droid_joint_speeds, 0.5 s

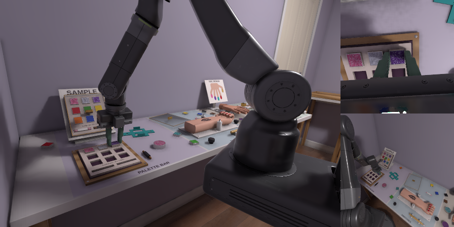R joints -26 49 101 -17 24 58, 527 131 31, 16 -5 -99, -29 -96 0, 29. Torso joints 476. Base. Camera 3 514 318, 56 -78 -27, -80 -59 5

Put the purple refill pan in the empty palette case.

[0.00, 0.02, 0.00, -0.01, -0.02, 0.01, 0.60, 0.000, 0.000, 0.000, 0.000]
